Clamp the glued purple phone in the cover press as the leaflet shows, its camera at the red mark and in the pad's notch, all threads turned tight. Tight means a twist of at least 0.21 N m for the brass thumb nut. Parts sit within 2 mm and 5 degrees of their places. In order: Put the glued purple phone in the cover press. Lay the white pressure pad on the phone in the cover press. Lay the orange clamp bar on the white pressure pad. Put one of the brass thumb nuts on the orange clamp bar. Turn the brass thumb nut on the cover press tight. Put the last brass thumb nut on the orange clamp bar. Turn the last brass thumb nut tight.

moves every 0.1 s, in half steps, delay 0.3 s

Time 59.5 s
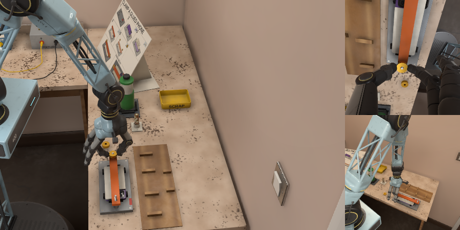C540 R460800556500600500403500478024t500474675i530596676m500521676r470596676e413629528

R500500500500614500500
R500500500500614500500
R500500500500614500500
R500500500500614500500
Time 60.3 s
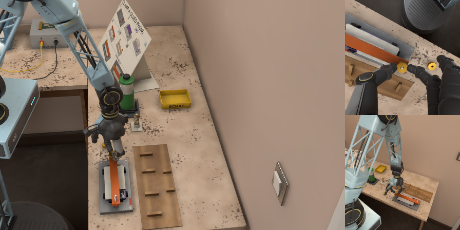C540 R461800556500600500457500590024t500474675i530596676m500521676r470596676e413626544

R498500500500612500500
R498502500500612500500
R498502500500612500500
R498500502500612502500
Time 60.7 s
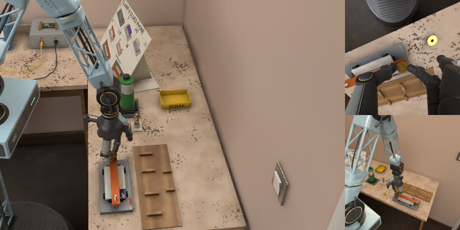C540 R461800556500600500538500592024t500474675i530596676m500521676r470596676e413625553

R498500502500612502500
R497502503500612500500
R497502503500610500500e501506553
R497502503500610500500
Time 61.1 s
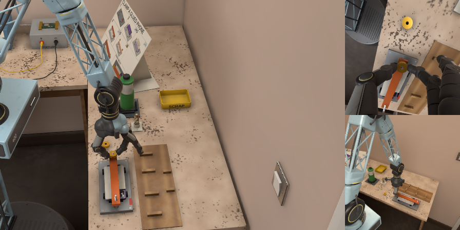C540 R461800556500600500597500523024t500474675i530596676m500521676r470596676e413625564

R499502504500612502500
R498502502500612502500
R499502504500612500500
R499502504500610500500
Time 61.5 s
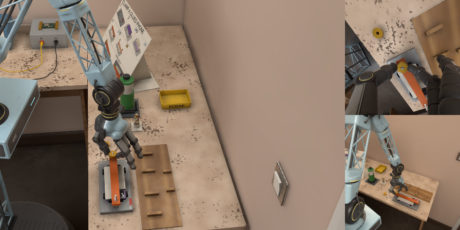C540 R461800556500600500583500444024t500475675i530596676m500522677r470596676e413626574

R499502504500608500500
R499502504500606502500
R499502504500606502500
R501502504500604500500e503522561
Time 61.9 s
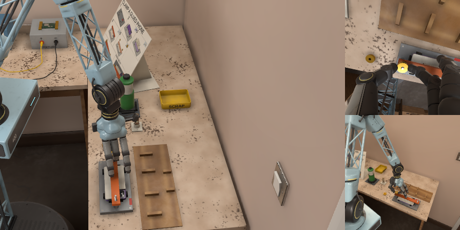C540 R461800556500600500515500401024t500475675i530596676m500523677r470596676e413629585

R498502502500602500500t500505499i500499500r500499500
R498502502500600500500m500485495
R498502502500600502500
R499502504500598502500
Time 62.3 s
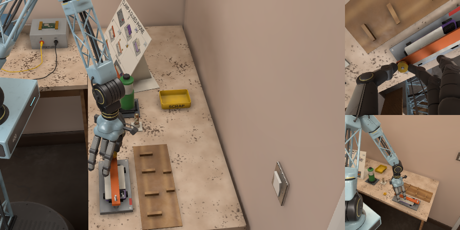C540 R461800556500600500441500419024t500476675i530596676m500523677r470596676e413633597

R501502504500594500500
R500502502500590500500e502532555
R500502502500562500500
hold
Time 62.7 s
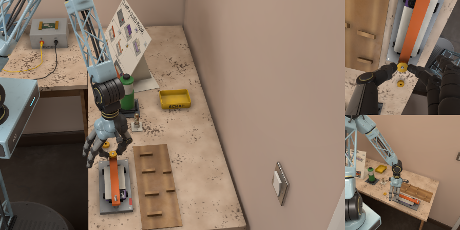C540 R461800556500600500404500472024t500475676i530594676m500522677r470594676e414637605

R500502502500504500500
R500502502
hold
Rm500489496
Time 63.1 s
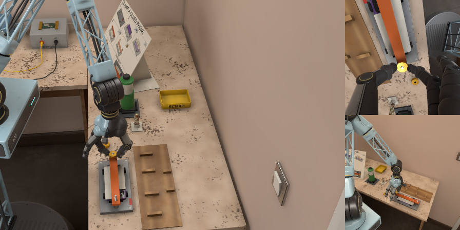C540 R461800556500600500401500517024t500474676i530594676m500522676r470594676e414641613

Rt500502499m500495498
R500500502t500499500m500500501
R500498502500496502500m500501500
R500496502500490502500t500499500
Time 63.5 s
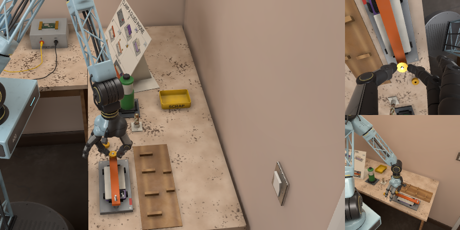C540 R461800556500600500402501517024t500474676i530594676m500522677r470594676e414641613

R498498500500462500500t500499500m500500499
R498498498500428500500t500497500m500502499
R500498498500406500500t500497500m500503500
R500500500500402500500t500497500
R500500500500402500500i500502499m500501500r500502499e497476449
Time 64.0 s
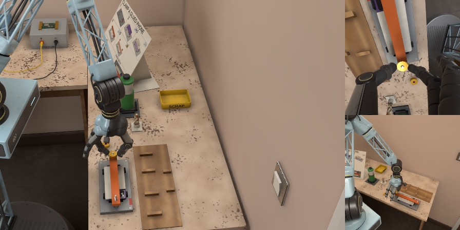C540 R461799556500600500400500498028t500473676i530594676m500524677r470594676e413638609

R500498500500400500500i500511494m500501501r500511494
R500498500500398500500t500499500i500517491m500501501r500517491
R500498500500396500500i500517490m500502501r500517490
R500500500500394500500i500513492r500513492
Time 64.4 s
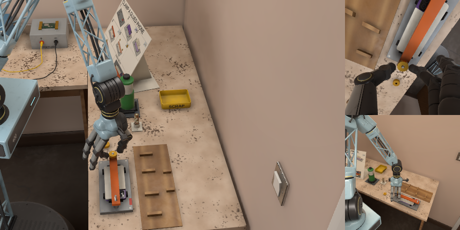C540 R461799556500600500420500440033t500470676i530595676m500526677r470595676e413634600

R500500500500392500500i500512492r500512492
R500498498500394500500i500510493r500510493
R498498498500392502500i500507494r500507494
R498500500500390502500i500504496r500504497
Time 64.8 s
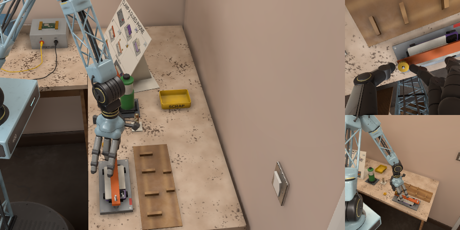C540 R461799556500600499495499400036t500469676i530614665m500528678r470614665e412629586

R500500500500388500500r500503497
R500500498500388500500i500505496
R500498498500388500500r500502498
R500500500500390502500e501494465
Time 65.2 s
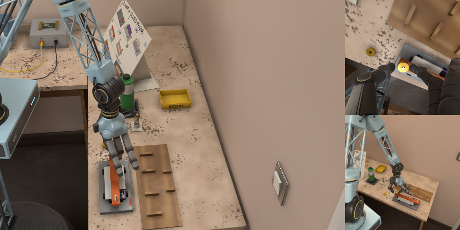C540 R461799556500600499562500421036t500469676i530620661m500528678r470621660e412627578

R500500500498390502500
R500500500498388500500
R500498498500388500500
R500498498500388502500
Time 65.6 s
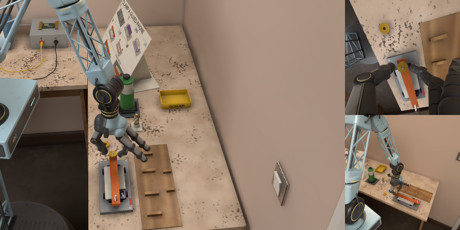C540 R461799556500600499600500503036t500469676i530623659m500528678r470624657e412625567

R500500500500388502500
R500500500500390502500
R500500498498390502500
R500500498498388502500
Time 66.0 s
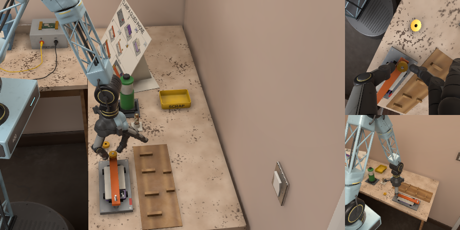C540 R461799556500600499564501577036t500469676i530623658m500528678r470624657e412624557

R500500502500388502500
R500500500500390502500
R500500498500390502500
R500500500500388502500
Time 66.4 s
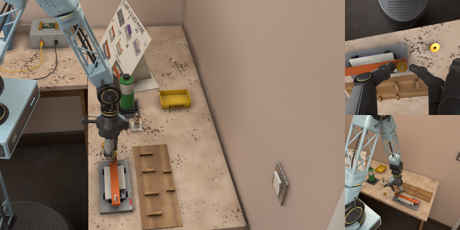C540 R461799556500600498497502600036t500469676i530623658m500528678r470624657e412625551

R500500500500388502500e502506461
R500502500498388502500t500501500m500499500
R500502500498388502500t500505500m500496500
R502504498500394502500t500508500m500492500
